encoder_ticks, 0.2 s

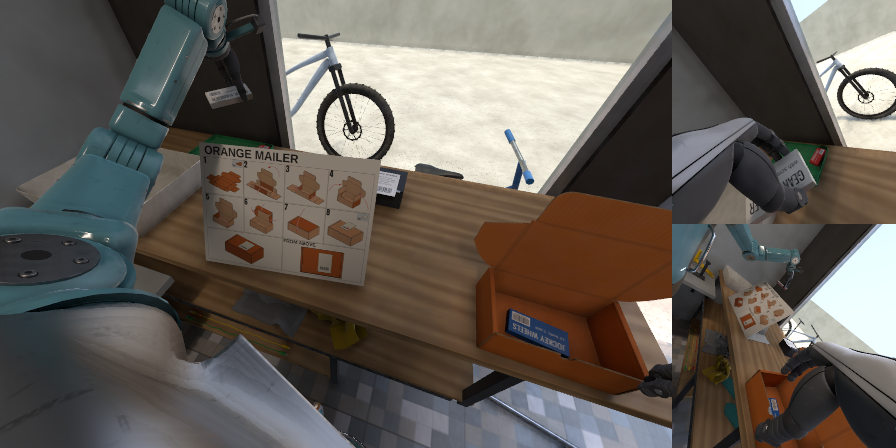R joints 13 59 4 126 98 -69 -32, 396 -241 202, 12 27 -96, 40 87 29, 73, tips 15 3 124, 21 91 125, 4 91 126. L joints 60 64 -11 84 26 -96 56, 513 646 341, 27 7 -96, -33 -93 -17, 50, tips 15 -13 124, 21 -78 125, 4 -79 125. Torso joints 299. Base. Head 38 46. Camera 135 50 555, 55 43 -72, 61 -79 0
2201,2721,2092,3477,3163,1264,1680,73,15,3,124,21,91,125,4,91,126,2731,2778,1928,3004,2346,956,2690,50,15,-13,124,21,-78,125,4,-79,125,299,0,0,2048,2479,2573

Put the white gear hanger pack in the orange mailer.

2203,2721,2090,3479,3161,1264,1682,73,15,2,124,21,91,125,4,91,126,2732,2778,1927,3000,2345,957,2689,35,15,-24,124,20,-72,124,4,-76,124,299,18,-61,2089,2477,2573
